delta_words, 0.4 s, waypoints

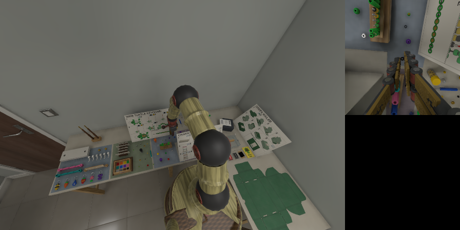R 0 996 538, 1 100 0, -36 0 93, 7. Base. Camera 1110, 0 79 61, 100 0 0

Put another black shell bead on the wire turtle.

R left 55 up 5 near 62 cw 7 close 2 B500500500
